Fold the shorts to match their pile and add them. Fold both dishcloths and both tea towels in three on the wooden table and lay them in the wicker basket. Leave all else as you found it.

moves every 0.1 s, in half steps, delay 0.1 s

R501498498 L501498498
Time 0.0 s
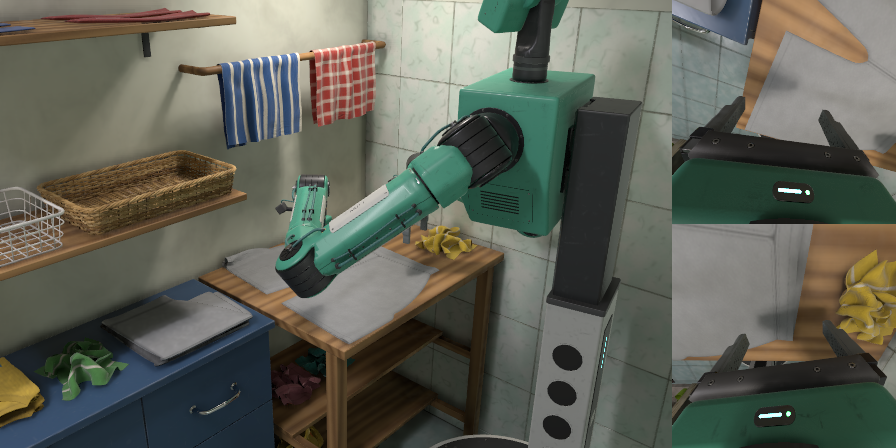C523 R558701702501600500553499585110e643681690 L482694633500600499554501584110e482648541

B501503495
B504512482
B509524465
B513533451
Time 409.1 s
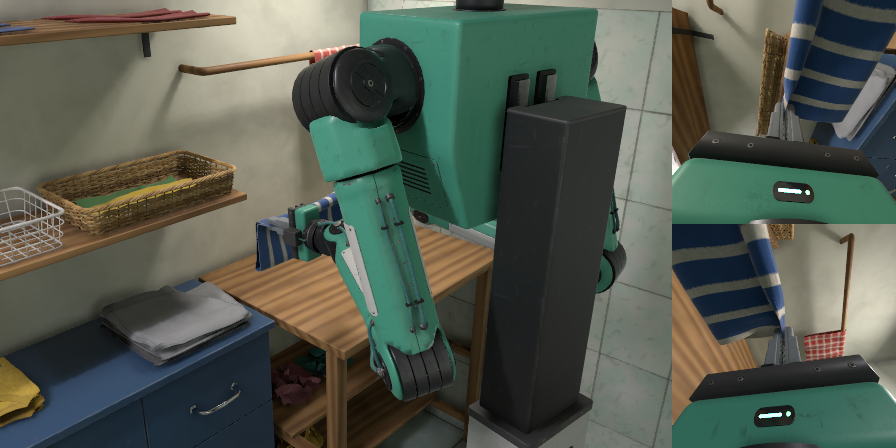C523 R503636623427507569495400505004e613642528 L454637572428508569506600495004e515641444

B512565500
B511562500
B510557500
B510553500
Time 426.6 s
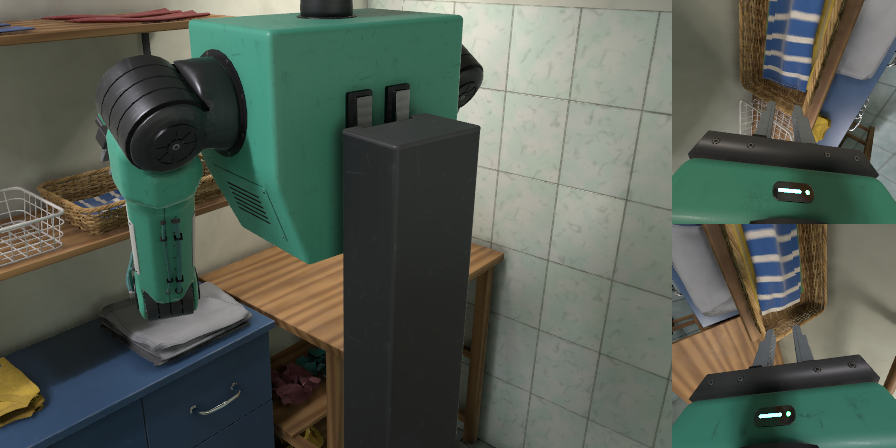C523 R428603622451572549448431551026e521628572 L380603571450572548552569450026e427634486

R530476465522508520500e537532463 L536476478521504522500
R523480472522508520500 L529480483521504522500
R516484477522508520503 L526484487521504522503
R511488483521508519500 L523488490521504522500
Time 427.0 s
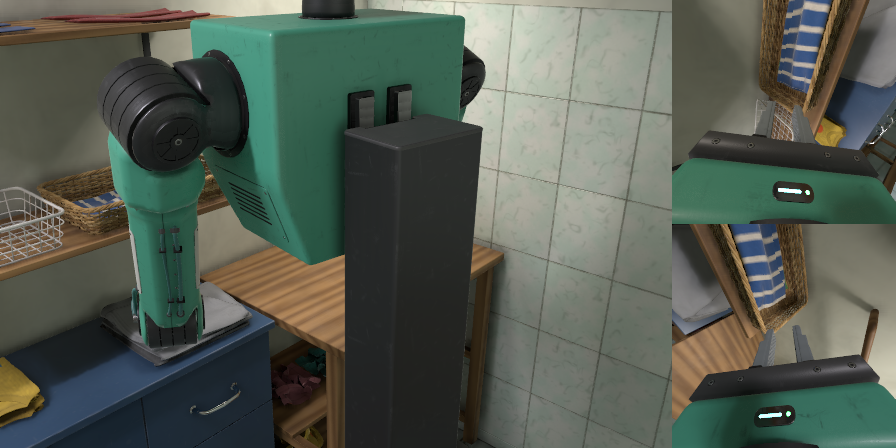C523 R435598615444555563463416540027e529634564 L388598567442555560539584461028e430640474

R508488486521508519500 L522490492522504520500
R506488489523508519500 L519490492522504520500
R505490491523508519500 L519490492521504522500
R501492493522508520500 L516492493519504521500
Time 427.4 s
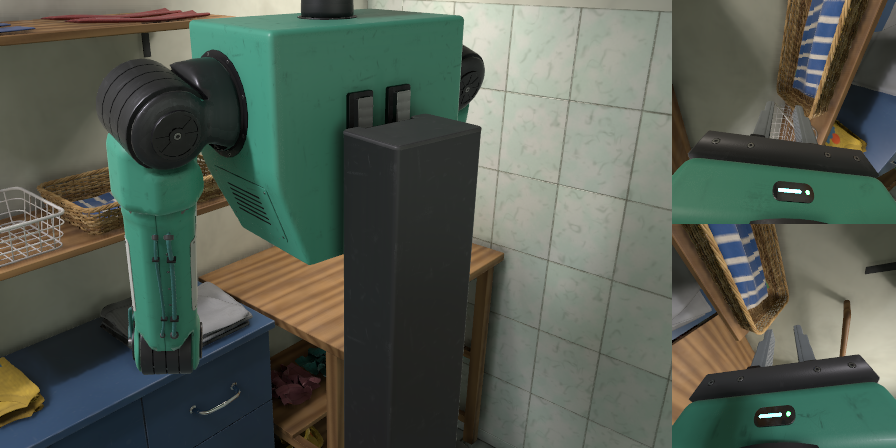C523 R436596613442535574478406527029e536639556 L393596565437534569523594475029e430644461

R499492494522508520500 L514492496521506519500
R501494496521508519500 L513494497522506520500
R499494494521508519500 L514496496521504522500
R499494494522508520500 L514494496521504522500
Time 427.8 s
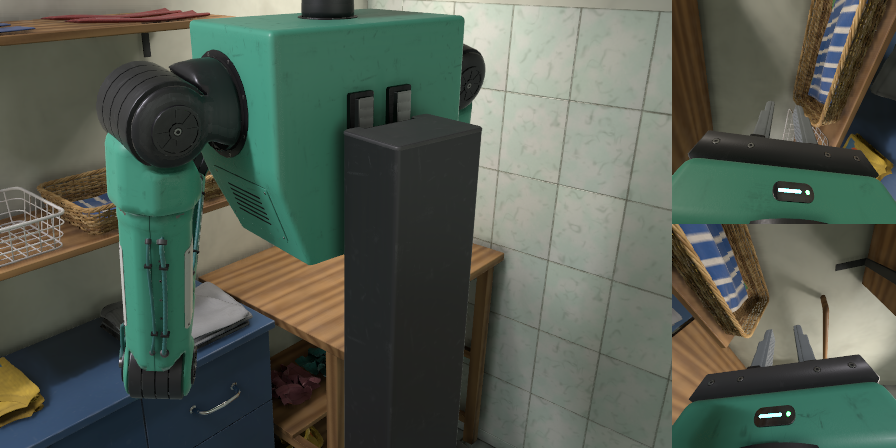C523 R436595612443514581493401512029e540642547 L396595565436513575508599490029e430646450

R502494494522508520500 L513494497521504522500
R501496496522508520500 L510496500521504519500
R501498496519508518500 L509498502519504518500
R501498496512504510500 L504498501511502512500
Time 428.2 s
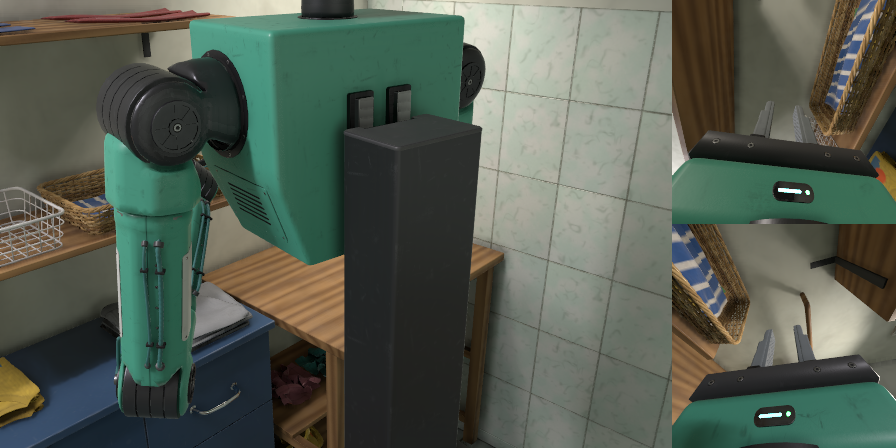C523 R436594611448492585508400495029e539645535 L398594565438491578492600505029e432646442

hold
L501498498502500501500
hold
R501498498
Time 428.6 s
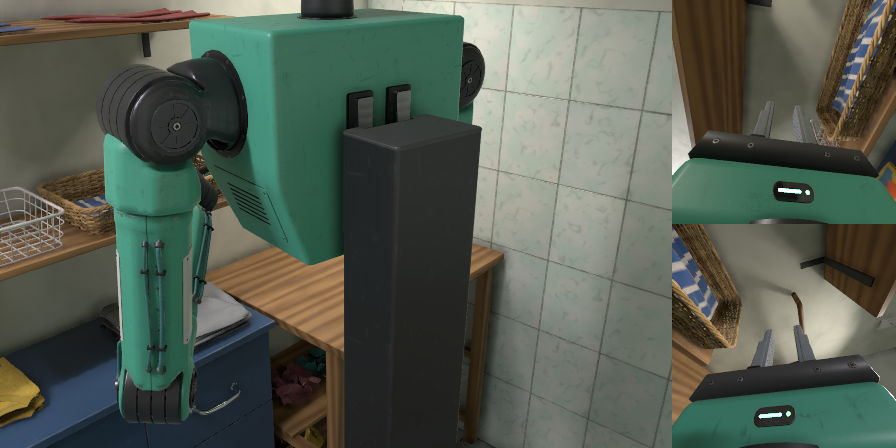C523 R436594611449487585511401492029e539645534 L399594565439486578489599509029e432646441

hold
B501497500
B502490499
B504483498
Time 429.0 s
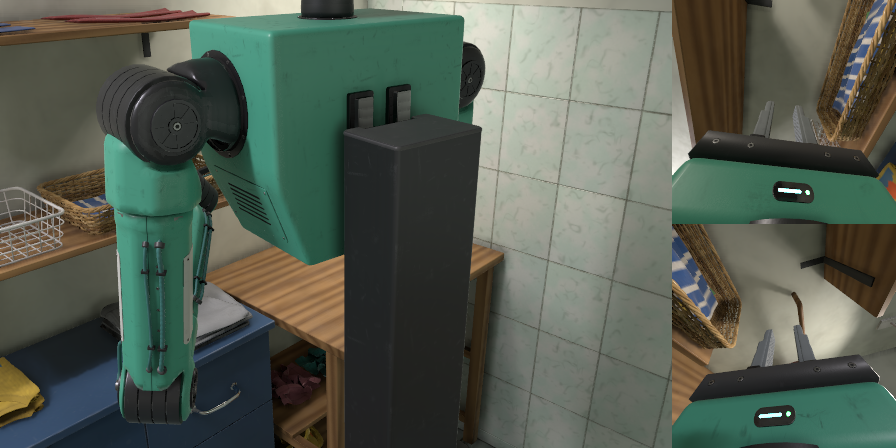C523 R436594612449487585511401492029e541645536 L399594566439486578489599509029e433646443

B506476497
B507469496
B508463495
B510458494
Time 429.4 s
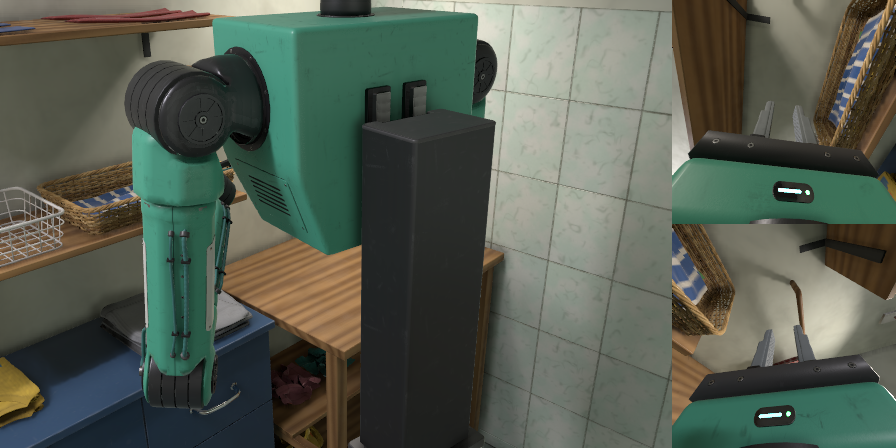C523 R447594624450487586511401492029e550645546 L409594578440486579489599509029e441646454

B511453493
B512448493
B513443493
B514439492
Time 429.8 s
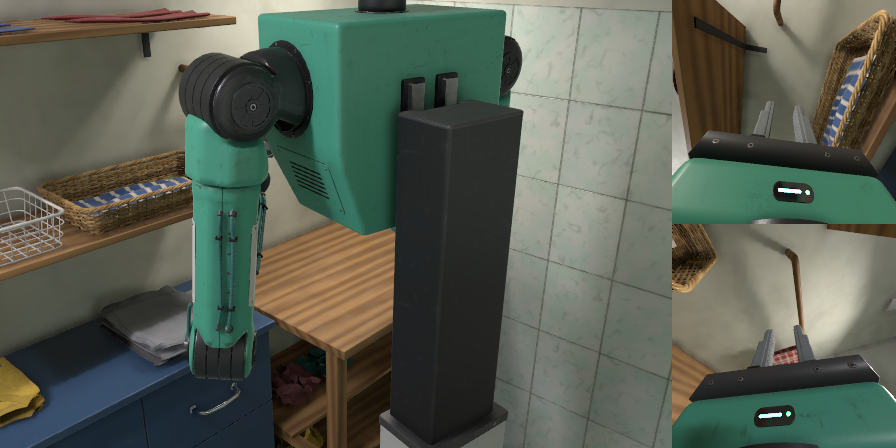C523 R465594642452487587510401491029e566645563 L426594598441486580489599509029e456646473

B515436491
B516434491
B516432491
B516431491
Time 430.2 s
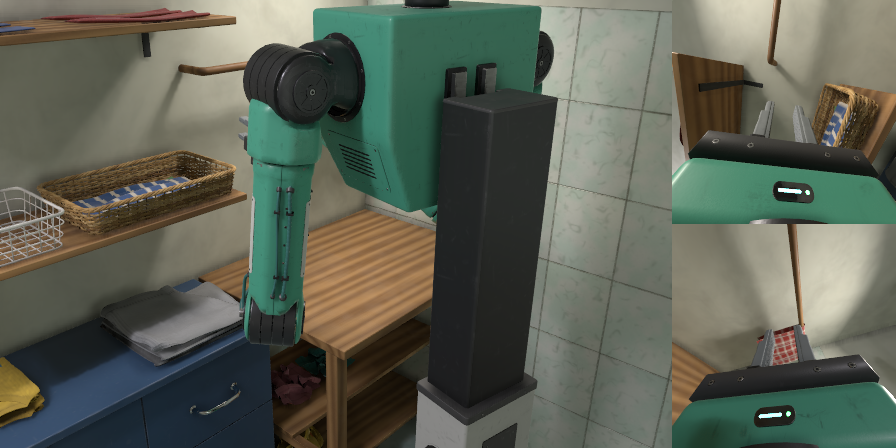C523 R489594667454487588510401491029e588645584 L449594624444486581489599510029e475646498

B516431491
B516431491
B515432491
B515433491
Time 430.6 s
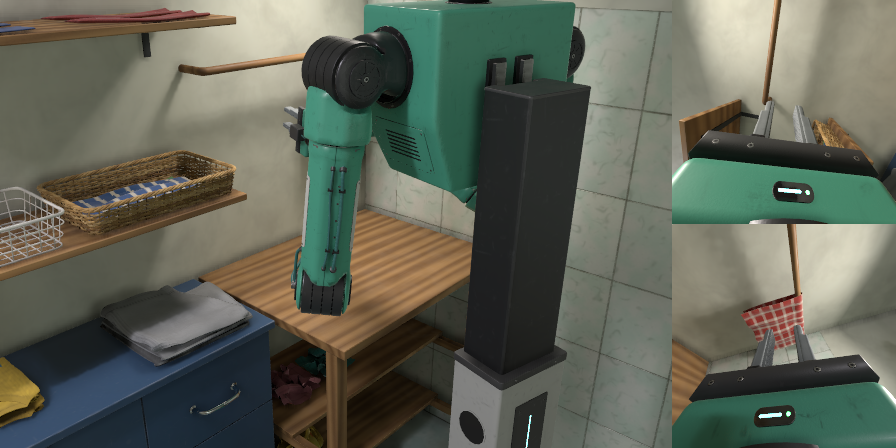C523 R514594692456487589510401491029e611645606 L473594649446486583490599510029e496646523

B515436491
B514439492
B513443493
B512448493
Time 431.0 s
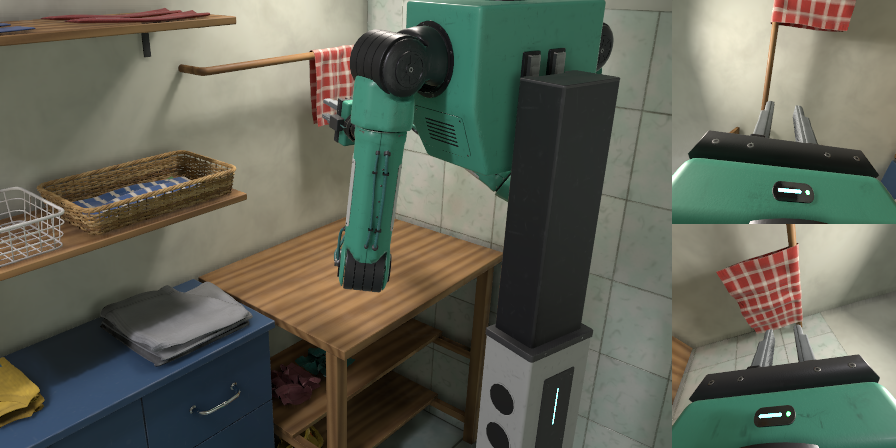C523 R538594713459487590510401491029e632645625 L496594672448486584490599510029e515646545

B511453493
B510457494
B509463496
B507470496
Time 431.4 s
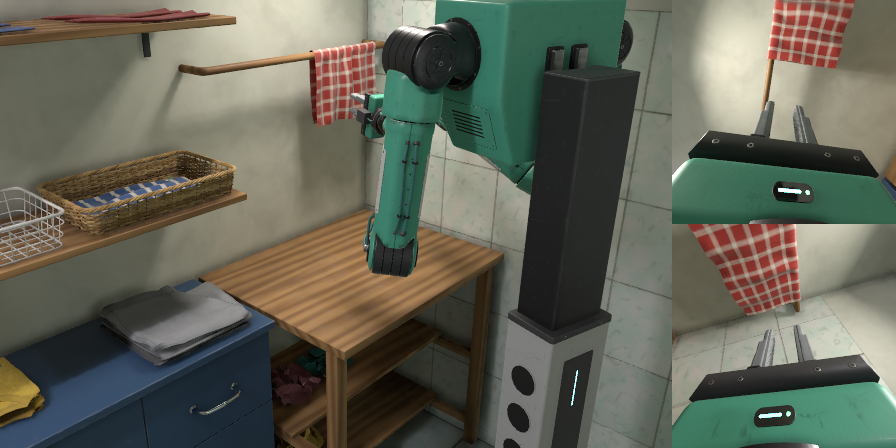C523 R555594728460487591510401491029e647645638 L512594687449486585490599510029e529646560

B506476497
B504482498
B502490499
B501496499
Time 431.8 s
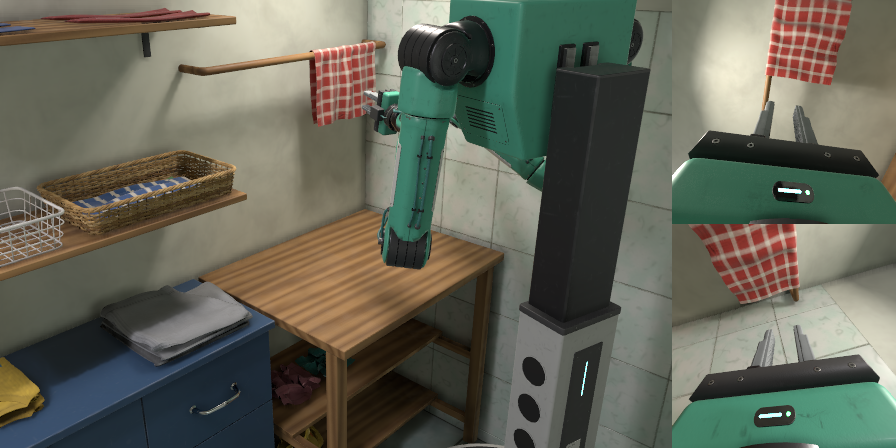C523 R562594734461487591510401491029e654645643 L519594694450486585490599510029e535646566

hold
hold
hold
hold
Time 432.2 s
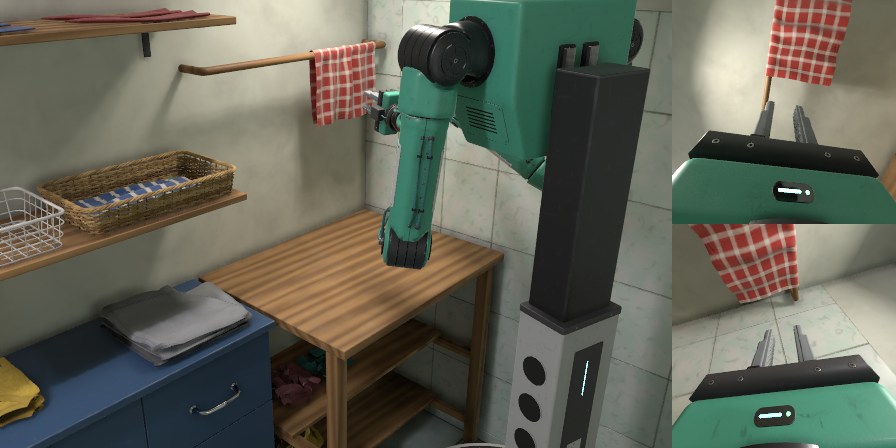C523 R562594733461487591510401490029e654645643 L519594693450486586490599510029e535646566

hold
R503502497 L501502498
R500508497e499510502 L500510497e499510502
R500520497e497524503 L501520496e497524503
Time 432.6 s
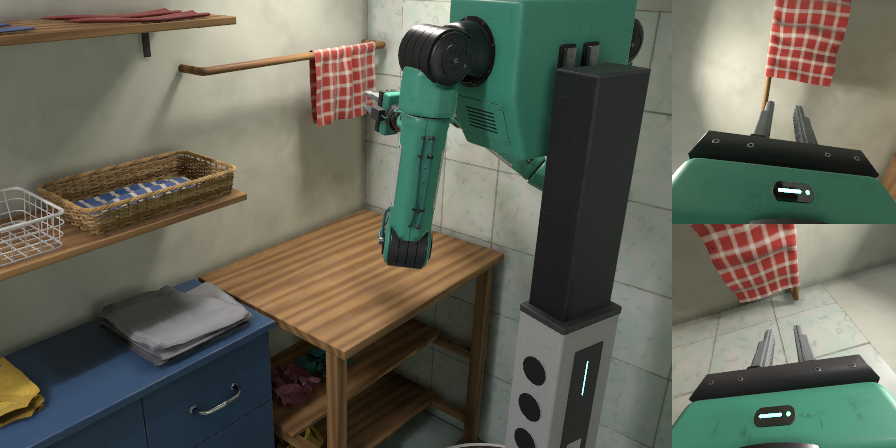C523 R562595734461487591510401490029e654646643 L519595694450486586490599510029e535647566

R500530497e497534503 L500530497e499536504
R501540498e499540502 L501538498e500540503
R501548498e500542497 L501548498e501542498
R503550497e501542496 L503550497e501542496
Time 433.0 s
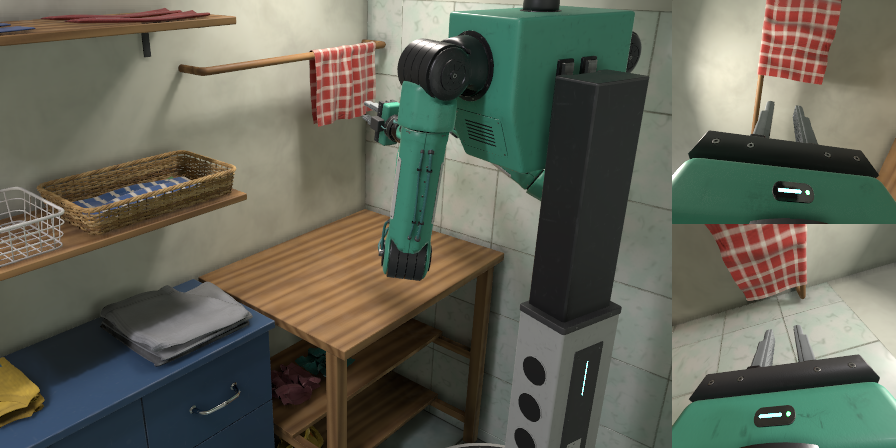C523 R562604734461487591510401490029e654655643 L519605694450486586490599510029e535656566

R501542496e500542500 L501542496e500540500
R500538497e497540503 L500538497e500540503
R501538498e499540502 L501538498e500540503
R501540498e499540502 L501540498e499540502
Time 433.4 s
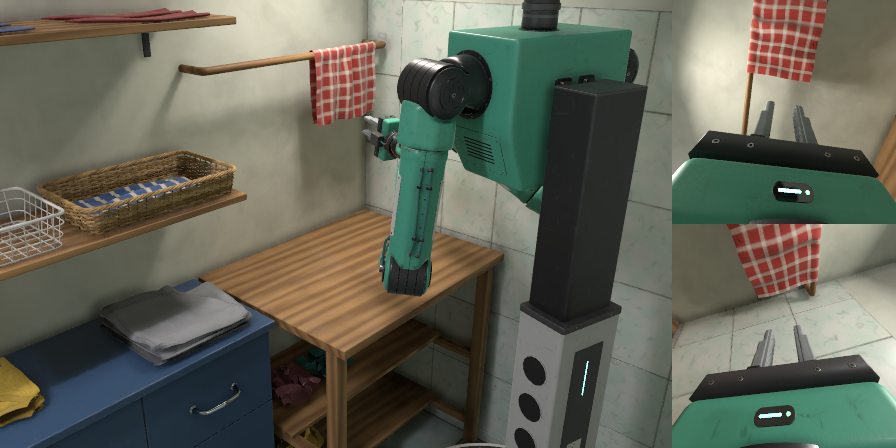C523 R562614734461487591510401490029e654664642 L519614694450486586490599510029e535665565

R501536498e497540503 L501536498e497540503
R501536498e497540503 L500538497e499540502
R501538498e499540502 L501540498e499540502
R500538497e499540502 L501538498e499540502
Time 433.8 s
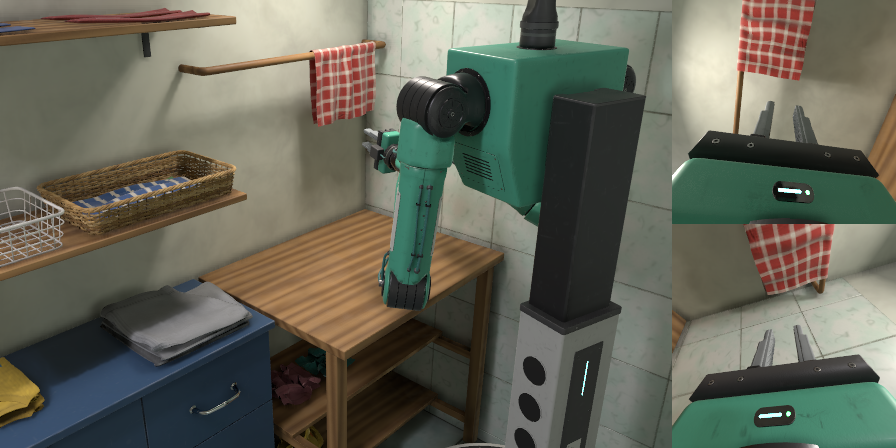C523 R562623734461487591510401490029e654673642 L519623694450486586490599510029e535674565

R500538497e499540502 L501536498e500540503
R500536497e499540502 L500536497e500540503
R503538497e500540500 L501538496e499540502
R503538497e499540502 L503538497e499540502
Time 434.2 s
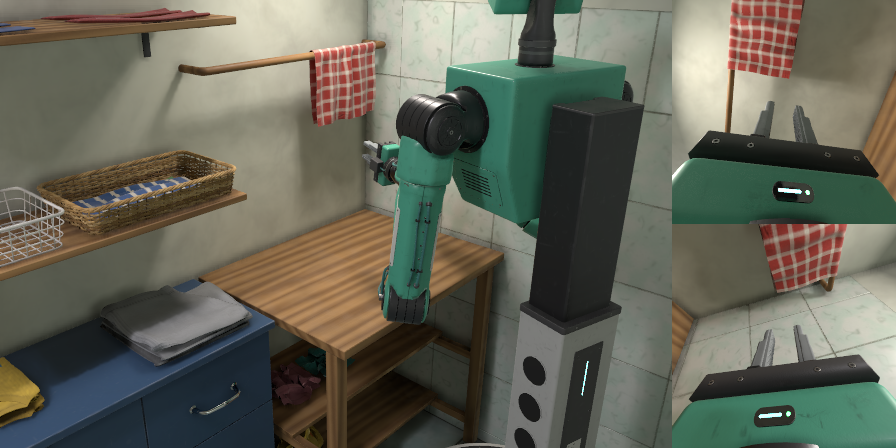C523 R562632734461487591510401490029e654682642 L519632693450486586490599510029e535682565

R501538498e499540502 L501538498e499540502
R501536498e497540503 L501538498e497540503
R501536498e497540503 L501538498e497540503
R500532497e498540506 L500532497e498540506
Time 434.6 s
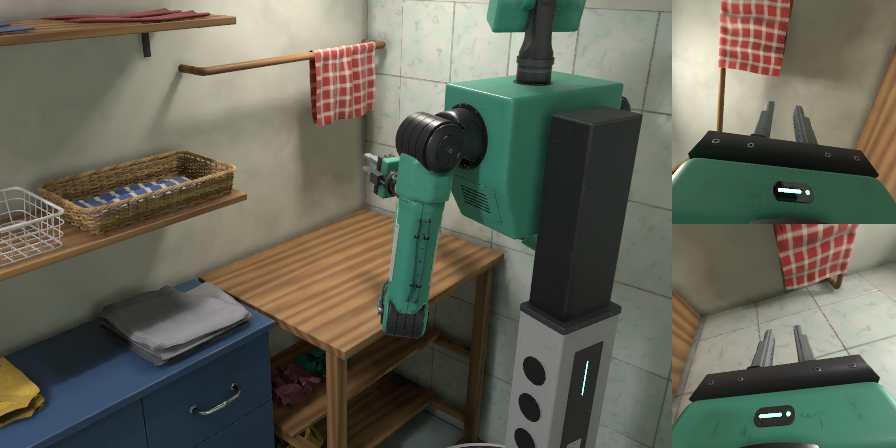C523 R562640734461487591510401490029e654690642 L519641694450486586490599510029e535691565

R500524497e497536510 L500522497e497536507
R501512498e498520506 L501510498e497522507
hold
hold
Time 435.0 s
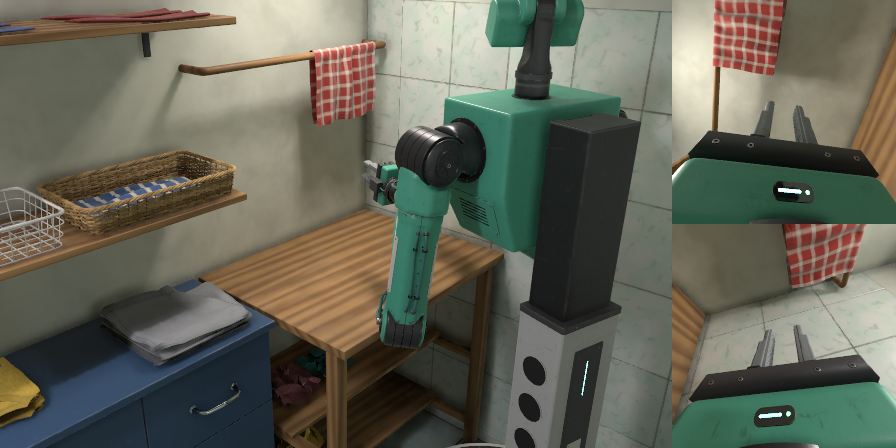C523 R562644734461487591510401490029e654695643 L519644694450486586490599510029e535696566

hold
hold
hold
R485498519507500508500 L486500517507500508500
R470498540511500514500 L472498534513498513500
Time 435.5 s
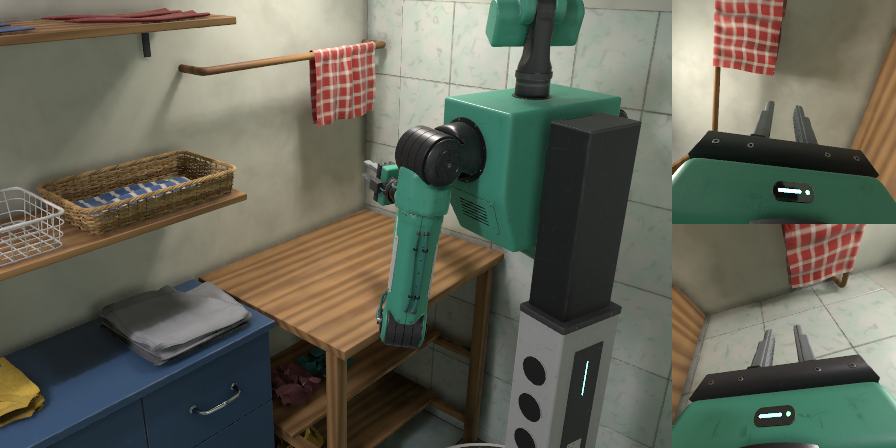C523 R562644734461486591510401490029e652695643 L519644694450485585489599511029e534696567

R463498552515500517500 L466498542514498514500
R464494551516502515500e444494509 L469498542516500515500
R466494545516500515500e449492518 L471498539515500517500
R469492545515500517500e459488531 L473494537515500517500
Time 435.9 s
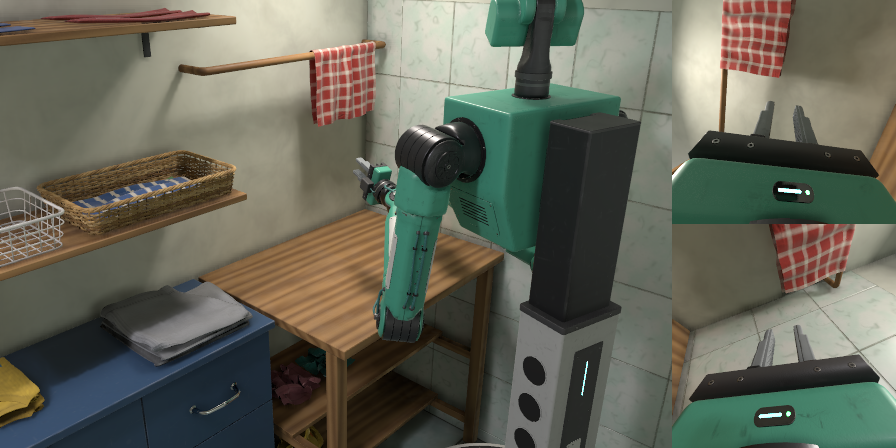C523 R554643746464472589522405478029e640694645 L511644704452470582478595522029e532696574

R471492546513500516500 L474494538513498516500
R469490547515500517500 L470494540514498514500
R471490549515500517500 L472494541516498515500
R472490547515500517500 L473494540515500517500
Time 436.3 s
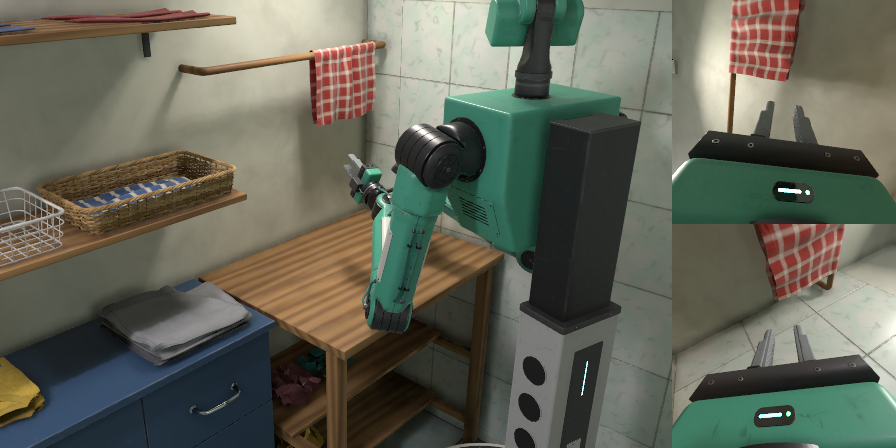C523 R547642756469457585534411468029e636689659 L505643713456455578467589532029e522692583

R474488545513500516500 L473492537513500516500
R474486545513500513500 L473488537513500513500
R475484544513500513500 L476484540513500513500
R476482545511500514500 L476482540514500514500
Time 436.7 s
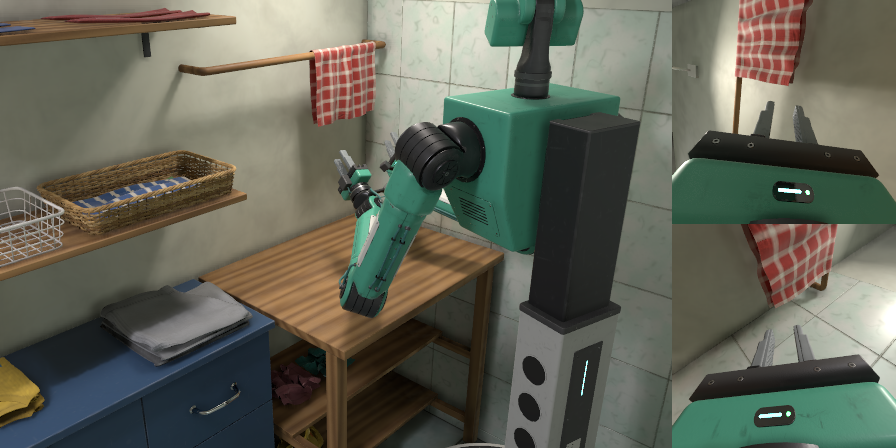C523 R541640767475446580543420459029e631681675 L499641722461443572457580541029e509686593

R475478547511500514500 L474480538514500514500
R475476547513500513500 L474478538511500514500
R478476546513500513500 L477474538511500514500
R479474545511500514500 L479472539513500513500
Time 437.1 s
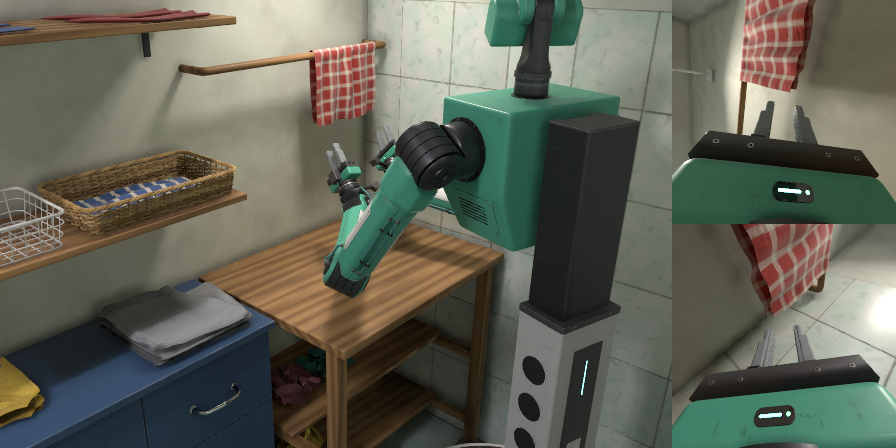C523 R535636778481435574551429451029e621670687 L493637731468432566448571549029e501677604

R479472545511500514500 L479472539513500513500
R482472542513500513500 L480472535510500513500
R488482524 L489482520507500508500
L497492503
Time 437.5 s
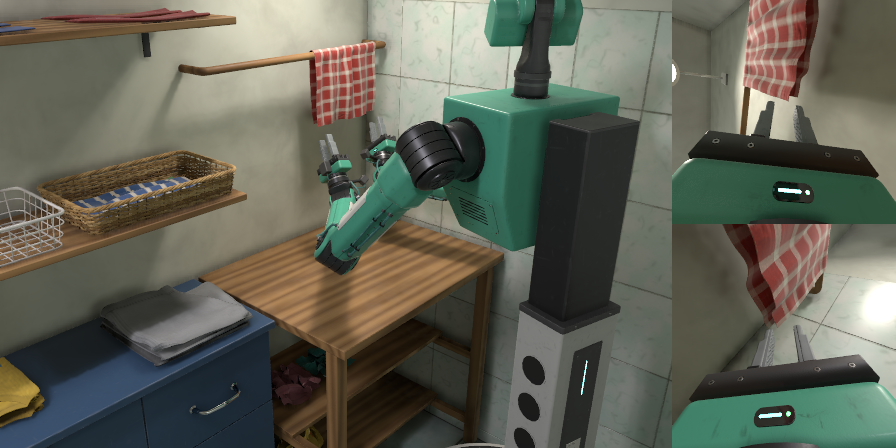C523 R530630788488427567558440445029e609656694 L488632740475423559442561555029e498669615

R504496495499500502500
L503496497
hold
R501500498
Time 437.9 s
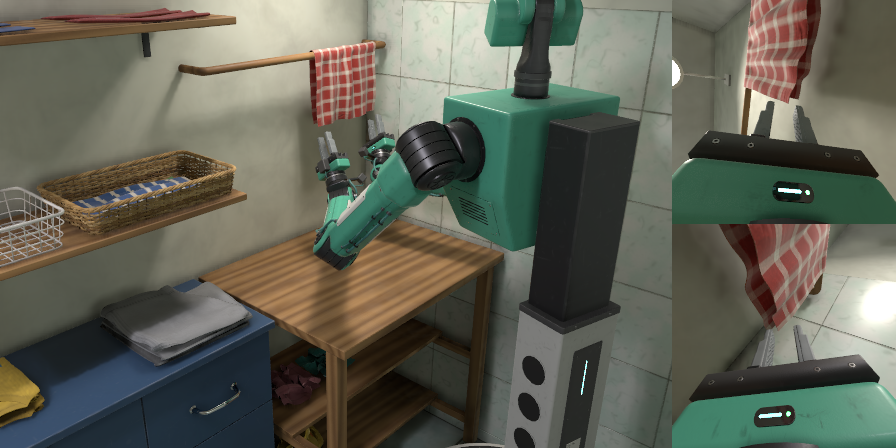C523 R531630788488427567558440445029e609656694 L488632740475423559442560555029e498669615

hold
R505498497
L504498498
hold
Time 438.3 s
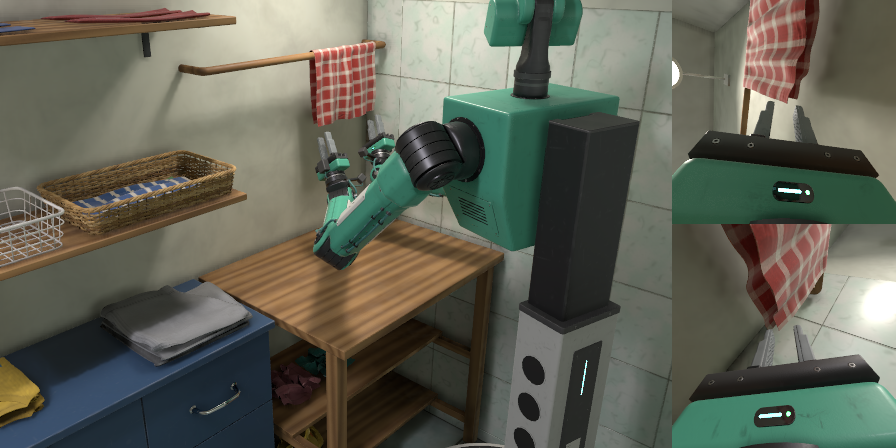C523 R531630788488427567558440445029e609656694 L488632740475423559442560555029e498669615

hold
hold
R499490507 L497488503
R499484517 L495478509
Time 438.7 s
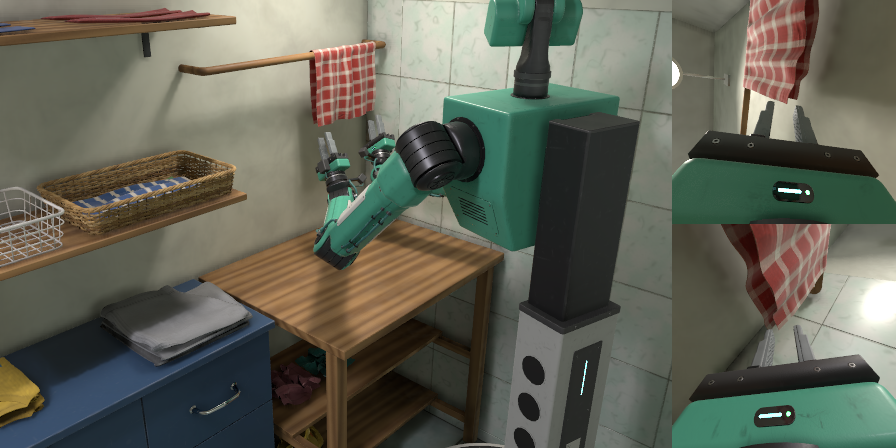C523 R530630789488427567558440445029e609655694 L488631741475423559442560555029e498668615

R498478524 L493474512
R498476524 L493474515
R498472522 L493470515
R499472520 L495472516
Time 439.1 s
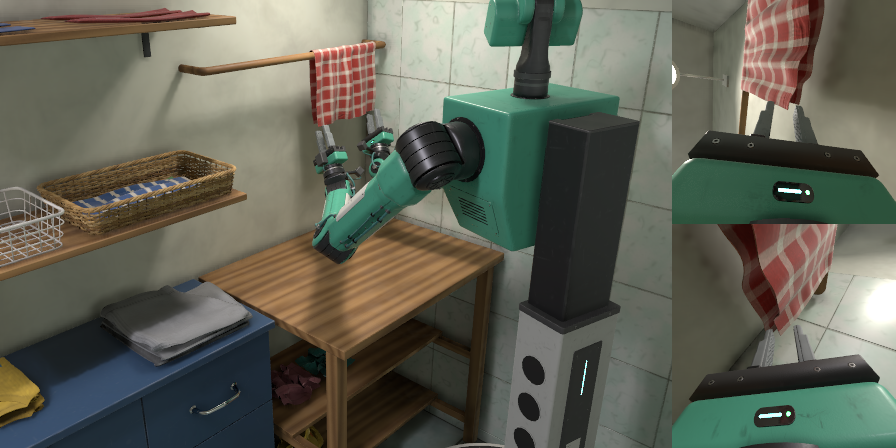C523 R530625795488427567558440445029e605648697 L486626744475423559442560555029e497665619

R499472517 L496476515
R500476513 L496478512
R502486507 L498488506
L500494500
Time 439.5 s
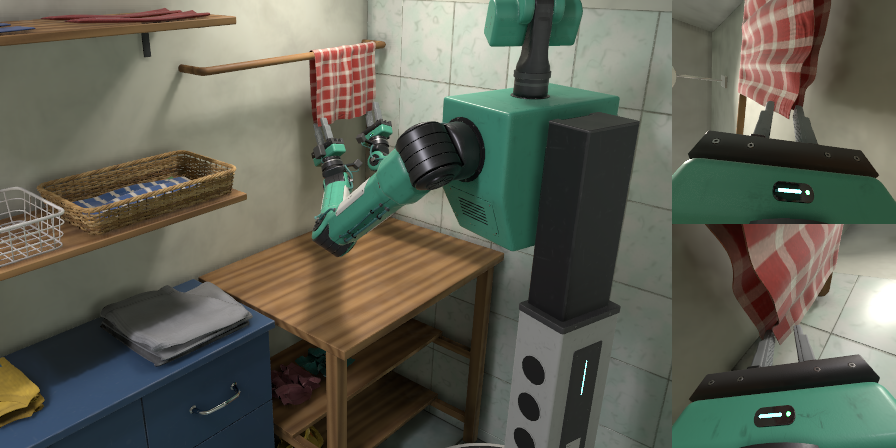C523 R529621799488427567558440445029e602643699 L485622748475423559442560555029e497663622

hold
hold
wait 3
R505496494
hold
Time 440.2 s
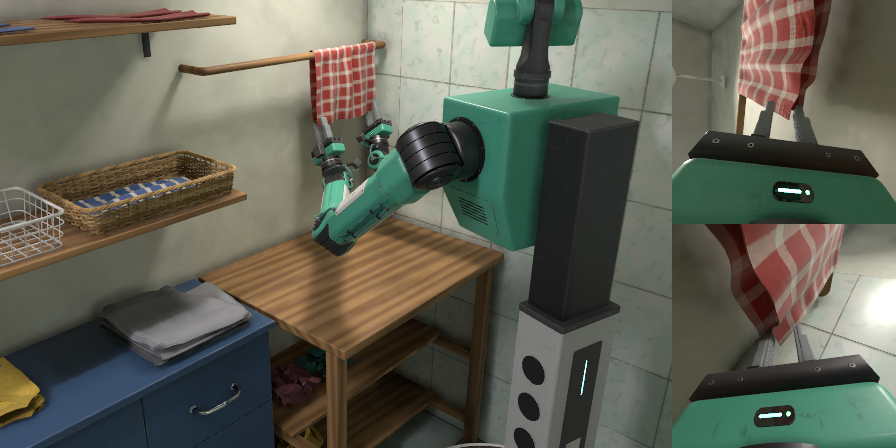C523 R529621799488427567558440445029e603644699 L485622748475423559442560555029e497663622

hold
hold
R503494497500500500486 L501496498500500500486
R501494498500500500471 L501496498500500500471
hold
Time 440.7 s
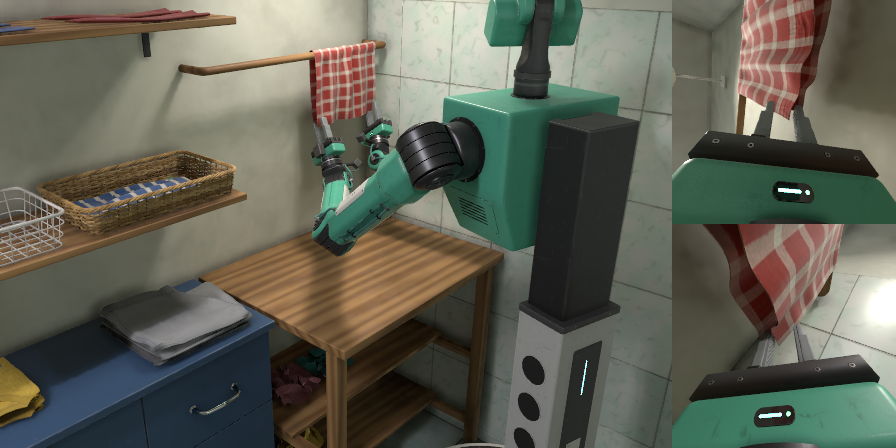C523 R529621799488427568558440445019e602643699 L485622748475423559442560555008e497662622

R504496495
hold
hold
hold
